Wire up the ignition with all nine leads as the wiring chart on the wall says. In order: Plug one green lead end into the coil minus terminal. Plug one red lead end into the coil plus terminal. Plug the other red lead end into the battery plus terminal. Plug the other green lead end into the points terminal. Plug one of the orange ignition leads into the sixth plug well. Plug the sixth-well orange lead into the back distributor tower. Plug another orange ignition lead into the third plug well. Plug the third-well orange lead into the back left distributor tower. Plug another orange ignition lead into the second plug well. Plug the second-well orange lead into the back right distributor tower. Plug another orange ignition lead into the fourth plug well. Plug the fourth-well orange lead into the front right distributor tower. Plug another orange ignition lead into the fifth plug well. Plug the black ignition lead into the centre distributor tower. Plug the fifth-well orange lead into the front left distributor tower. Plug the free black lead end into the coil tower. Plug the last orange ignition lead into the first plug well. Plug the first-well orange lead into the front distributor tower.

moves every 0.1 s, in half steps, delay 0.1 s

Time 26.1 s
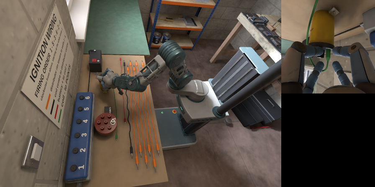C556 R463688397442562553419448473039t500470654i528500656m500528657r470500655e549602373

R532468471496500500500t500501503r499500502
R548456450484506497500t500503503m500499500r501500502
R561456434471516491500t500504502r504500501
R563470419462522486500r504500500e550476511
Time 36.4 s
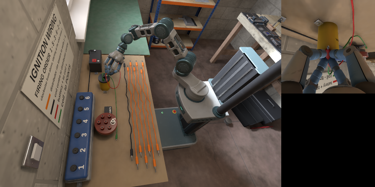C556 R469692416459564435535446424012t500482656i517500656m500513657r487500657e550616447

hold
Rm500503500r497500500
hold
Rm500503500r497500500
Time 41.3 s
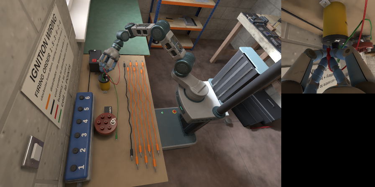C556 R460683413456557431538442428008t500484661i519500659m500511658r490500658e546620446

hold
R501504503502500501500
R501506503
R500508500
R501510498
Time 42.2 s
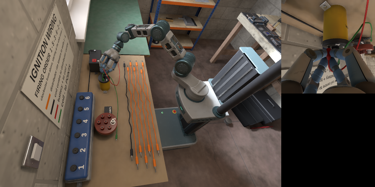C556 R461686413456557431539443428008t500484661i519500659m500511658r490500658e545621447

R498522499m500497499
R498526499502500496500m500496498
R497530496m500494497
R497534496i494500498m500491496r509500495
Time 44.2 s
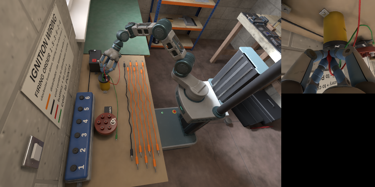C556 R461686414458571443522447418008t500486661i519500659m500512659r491500657e548614440

R494492490529530467500
R494494490531532468500
R494496490532532471500
R494498488532532475500
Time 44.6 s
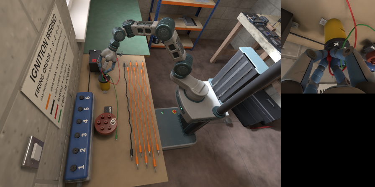C556 R460686413466588468493464407008t500486661i519500659m500512659r491500657e548607426

R494500488530530479500
R496500489525526485500e491496449
R497502492519520489500
hold
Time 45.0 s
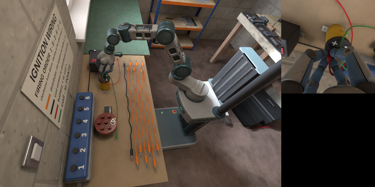C556 R459686412473596489473482406008t500486661i519500659m500513659r491500657e546605416

hold
R500500500502500501500
hold
hold
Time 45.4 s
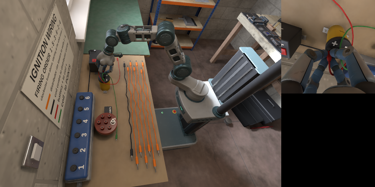C556 R459686412473596491472483406008t500486661i519500659m500513659r491500657e546605415

R499500502500504500500
R498502504496518500500
R498506504491530500500
R499508502491524500500
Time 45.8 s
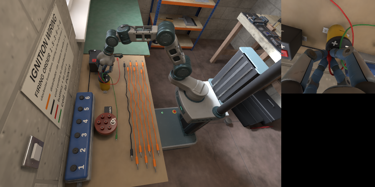C556 R459686412472596491461481410008t500486661i519500659m500513659r491500657e546605415

R499510502
R500512500
R500512500
hold
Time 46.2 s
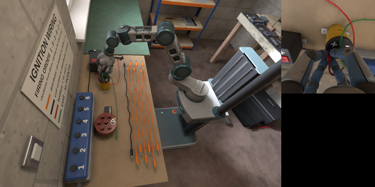C556 R459688412472595491457479412008t500486661i519500659m500513659r491500657e546605415

hold
hold
R500508500
R500512500i496500499
R498514499
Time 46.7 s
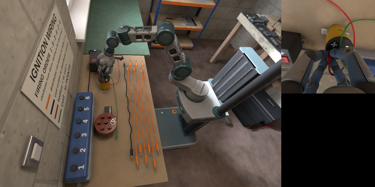C556 R459689413472595491457479412008t500486661i519500659m500513659r491500657e546605415

R498516499i497500499
R498518499
R500518500
R500516500
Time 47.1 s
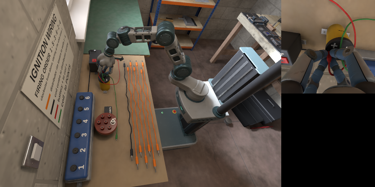C556 R459690412471595491457479412007t500486661i519500658m500513659r491500657e546605415

hold
hold
R498508499t500492496i502500499m500509499r486500501
R498502499t500490496r484500501
R497500501t500491495i503500499m500509499
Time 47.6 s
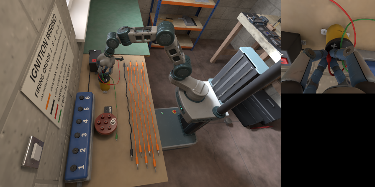C556 R459690412472596491457479412018t500480657i519500657m500517658r482500657e546606415

R497496501t500497499i503500500m500506499r495500500
R500494500502500496500t500501501i502500500m500505500r501500500
R501490498503500493500
R499492497503502490500
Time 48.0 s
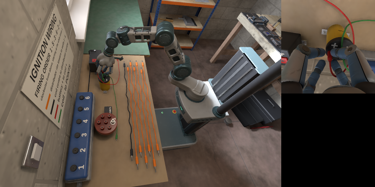C556 R459689413474596492457481412026t500478657i522500657m500523657r478500657e545606415

R499496497503502488500
R500500500504502487500m500501500
R501500498505500485500
R501498498505502485500i499500500m500500501
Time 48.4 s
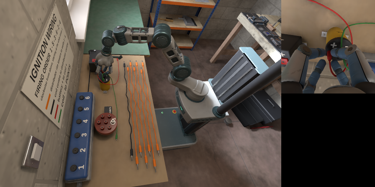C556 R459688412483598494454487412026t500478657i522500657m500523657r479500657e541609413

R501498498505502485500
R501498498504502487500m500499501
R500500500504502487500
R500500500505502485500m500499500
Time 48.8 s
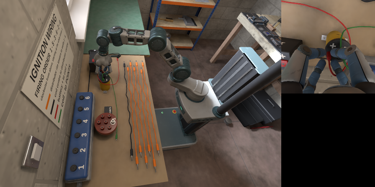C556 R460688412493600498452495412025t500478657i521500657m500522658r479500657e536613410

R499498497504502487500
R499500497504500491500
R500500500502500496500
hold
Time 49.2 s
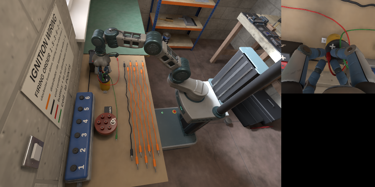C556 R460688412500600500452500412024t500478657i521500657m500521658r479500657e532617408

hold
hold
R501502498t500504500i496500500m500494500r505500500
hold
R502502501t500504500i496500500m500494500r505500500
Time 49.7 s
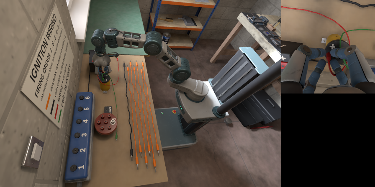C556 R460688412500600500451500413019t500481657i520500657m500519658r481500658e532617408

Rt500505500i495500500m500494500r505500500
Rm500499499r505500500
R500502500t500505500i495500500m500500499r505500500
R500506500t500505500i495500500r500500499
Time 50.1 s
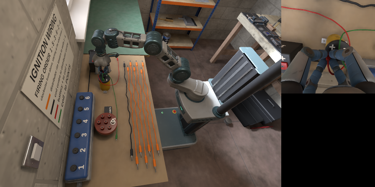C556 R460688412500600500451500413011t500486657i515500657m500515658r485500658e532617408

R500508500t500499500i498500500
R500512500t500510494i484500491m500482491r519500490
R500514500t500520487i470500479m500468480r534500479
R500516500t500527481i460500467m500459468r543500467
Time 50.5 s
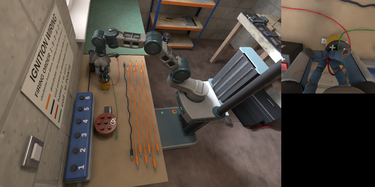C556 R460689412500600500451500413007t500489656i512500657m500514657r487500657e532617408

R500518500i461500468
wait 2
R500516500t500529479i458500462m500456462r545500460
R500520500t500529478i457500460m500455460r546500458
R500522500
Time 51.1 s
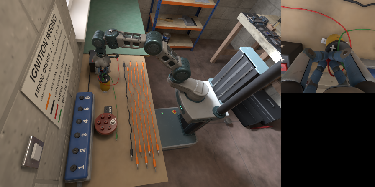C556 R460689412499600500451499413005t500490656i511500656m500514657r488500657e532617408

R500524500
hold
hold
R498514499t500526481i461500465m500459465r542500463
R498504499t500510492i479500484m500477484r523500483
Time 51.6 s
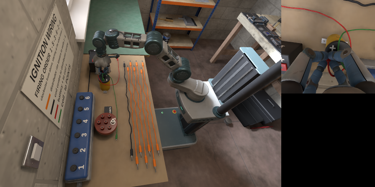C556 R460689412499600500451499413005t500490655i511500656m500514657r488500657e532617408

R498502499t500491500i505500498m500503498r497500497
Rt500484502i515500501m500513501r486500501
R499500502t500483503i517500502m500514502r485500502
R500494500t500490502m500514502r487500502
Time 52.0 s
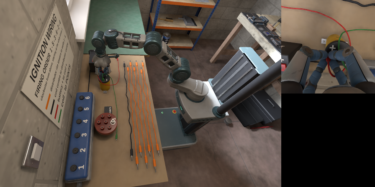C556 R460690412500600500451500413022t500478656i519500656m500520656r480500656e532617408

R500472500t500498500i505500501m500510501r496500500
R498444499t500501500i500500501
R500414500i499500500r501500500
R503396499500498500500i499500500m500499500
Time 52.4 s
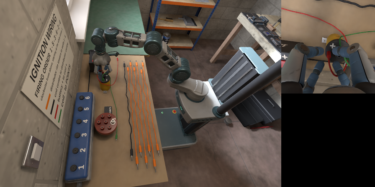C556 R460682412500600500451500413039t500473657i527500658m500531657r473500657e532616407

R509388504500490500500m500497500
R515392510500478500500m500495500
R524414520501464498500
R528444534501450498500
